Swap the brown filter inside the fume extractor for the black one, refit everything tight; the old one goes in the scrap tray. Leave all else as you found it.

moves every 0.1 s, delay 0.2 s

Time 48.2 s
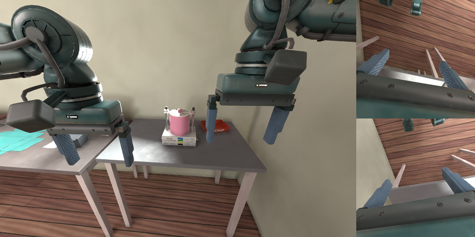C525 R532536303499600500400499503110e600498274 L460549298500600500400500504110e390509275 E502524

R500481500e500480500 L500481500e500480500
R500481500e500480500 L500481500e500481500
R500480500e500480500 L500480500e500480500
R500480500e500480500 L500480500e500480500
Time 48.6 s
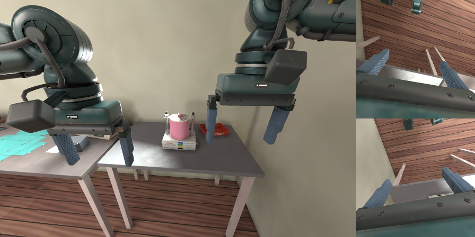C525 R532536303499600500400499503110e600498274 L460549298500600500400500504110e390509275 E502524

R500481500e500480500 L500481500e500480500
R500484500e501481501 L500484500e499481500
R500490500e502486501 L500490500e499486501
hold
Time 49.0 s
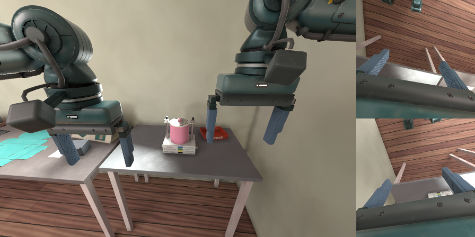C525 R532537303499600500400499503110e600498274 L460549298500600500400500504110e390509275 E502524

hold
hold
hold
hold
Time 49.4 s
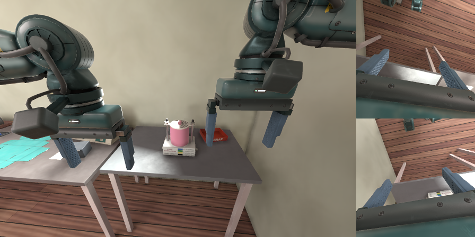C525 R532538303499600500400499503110e601498274 L460550298500600500400500503110e390508275 E502524

hold
B505501500
B513501499
B522502499
B531503499
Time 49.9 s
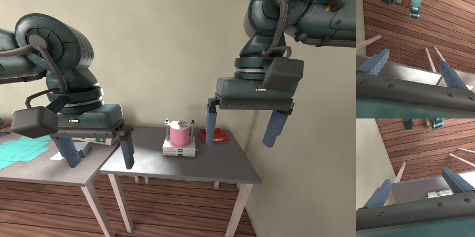C525 R532538303499600501400499503110e600498274 L460550299500600501400500504110e390508275 E502524

B538504498
B545505498
B551505498
B557506497
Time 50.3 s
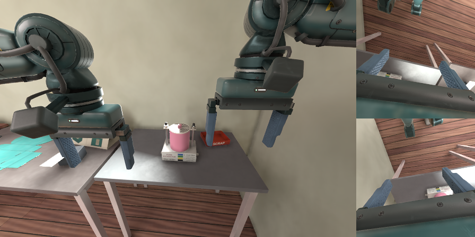C525 R532538303499600501400499503110e601498272 L460550298500600500400500504110e390508273 E502524

B561506497
B565507497
B566507497
B567507497
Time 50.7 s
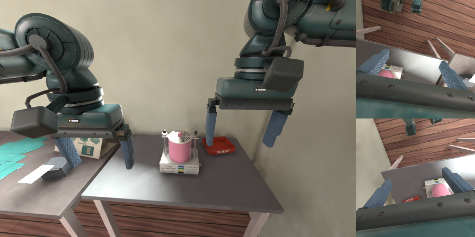C525 R532538303499600501400499503110e601498271 L460550298500600500400500504110e390508272 E502524

B568507497
B567507497
B566507497
B562506497
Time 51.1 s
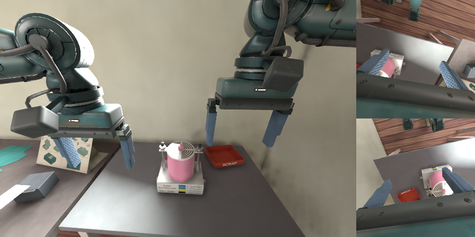C525 R532538303499600500400499503110e601498270 L460550298500600500400500504110e390508271 E502524

B559506497
B553505497
B548505498
B540504498
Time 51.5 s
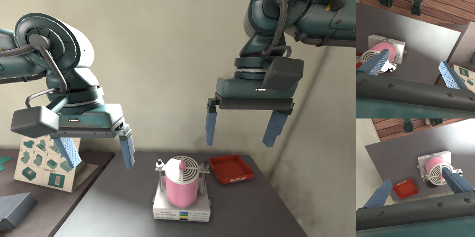C525 R532538303499600500400499503110e601497271 L460550298500600500400500504110e390508272 E502524

B533503499
B525503499
B517502499
B508501499
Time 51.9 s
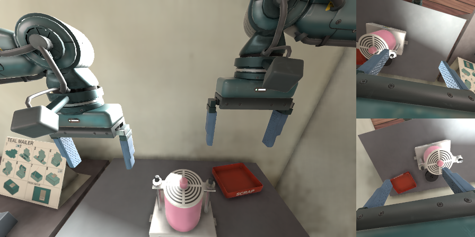C525 R532538303499600500400499503110e601497272 L460550298500600500400500504110e390508273 E502524

hold
hold
hold
hold
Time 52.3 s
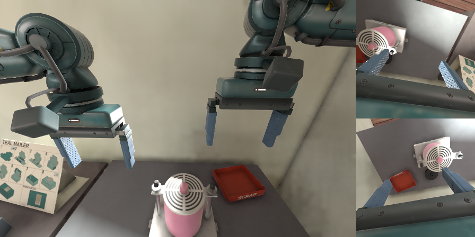C525 R532538303499600500400499503110e600498274 L460550298500600500400500504110e390508275 E502524

hold
hold
hold
E499510
E497534
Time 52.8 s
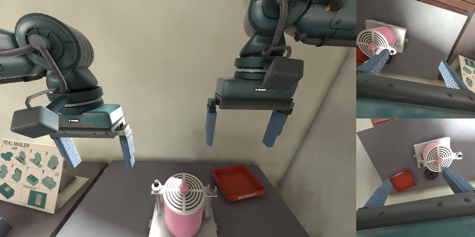C525 R532538303499600500400499503110e600498274 L460550298500600500400500504110e390508275 E502524

E494562
E492578
E492573
E495547
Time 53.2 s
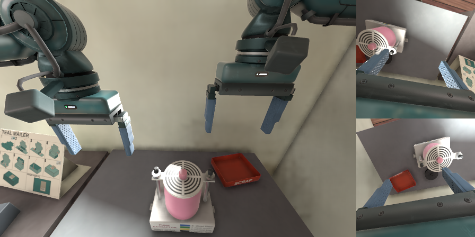C531 R531535304499600500400499502110e600495276 L459548299500600500400500502110e390506275 E502531

hold
hold
hold
hold
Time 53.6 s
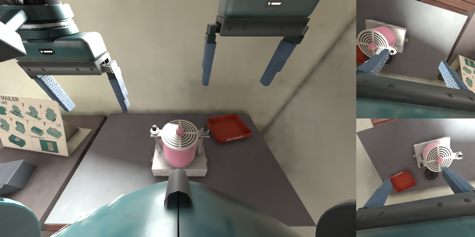C546 R529530307499600500400499500110e599490280 L458542300500600500400500500110e389500274 E500545

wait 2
L505507504500500500460
L511515509500500500460
L518524515500500500460
L524531519500500500460
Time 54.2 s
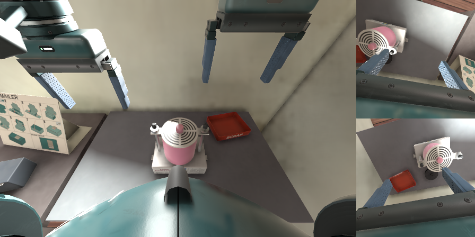C546 R529530307499600500400499500110e599490281 L458543301500600500400500500106e389500275 E500546

L526535521500500500460e523502526
L527536523500500500460
L527535522501500500467
L525534520
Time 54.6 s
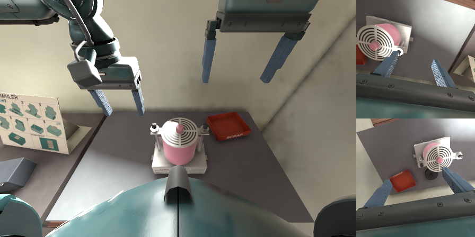C546 R529530307499600500400499500110e599490280 L468556308500600500400500500070e397501285 E500546

L519526516
L513516510
L506507505
L502502502
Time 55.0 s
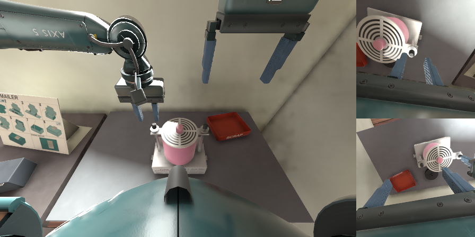C546 R529530307499600500400499500110e599490280 L478571316499600500400499500037e407506295 E500546

hold
hold
L499506500
L499512500e500503501
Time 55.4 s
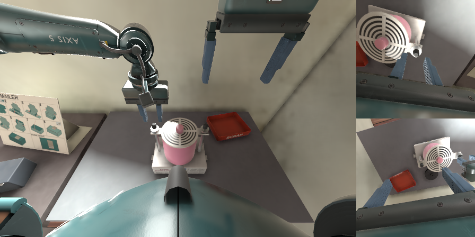C546 R529530307499600500400499500110e599490280 L480572318500600500400500500037e409506297 E500546

L499514500e500503501
L500512499e500504502
L500511499e500505503
L500511500e500504502
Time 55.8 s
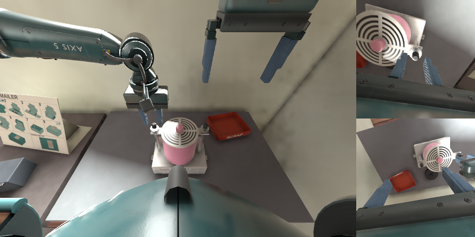C546 R529530307499600500400499500110e599490280 L480577318500600500400500500037e409507297 E500546

L500507500
hold
L500499500500500500463
hold
